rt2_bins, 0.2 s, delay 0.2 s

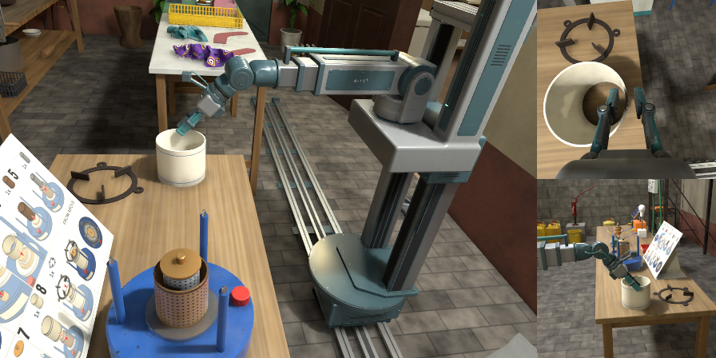R 730 44 120, 67 -5 -74, -7 -100 0, 25. Camera 723 1082 637, -21 -81 -55, -98 18 10

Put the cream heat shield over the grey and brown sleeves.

0 128 128 128 128 128 128 255
